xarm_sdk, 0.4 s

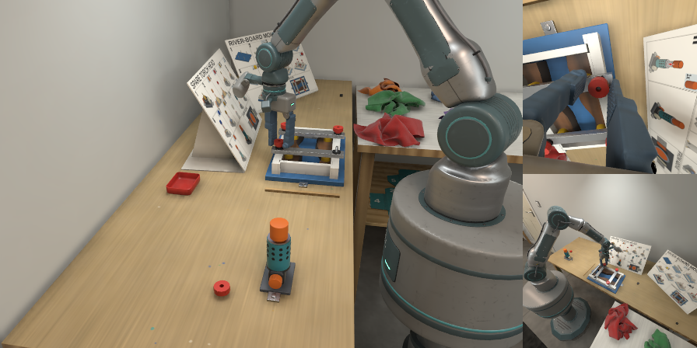R 468 -319 81, -1 0 -100, 87 -48 -1, 38. Base. Camera 355 831 598, 12 -87 -48, -99 -13 0
arm.set_servo_cartesian([468.4, -319.1, 80.5, -179.5, 0.3, 61.0])
arm.set_gripper_position(358)
base.move(0.0, 0.0, 0.0)

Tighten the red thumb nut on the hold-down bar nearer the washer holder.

arm.set_servo_cartesian([469.1, -303.0, 80.9, -179.5, -0.2, 115.9])
